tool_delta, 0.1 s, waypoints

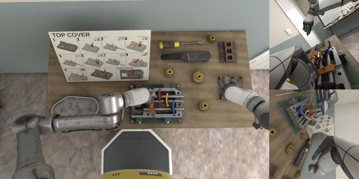R 385 856 189, 16 68 72, -98 3 20, 6, tips 16 35 134, 17 67 136, 7 47 80, -11 44 71. L 59 961 127, 33 94 7, -89 34 -31, 0, tips 22 -48 87, 19 -48 133, 6 -47 80, -11 -43 72. Base. Camera 1051, -1 98 18, 100 1 0

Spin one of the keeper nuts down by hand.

R500500500500498500501t500500500i499500500m500500500r500500500 L479491502500500500500t500500501i500497502m500500501r500500500 B500500500
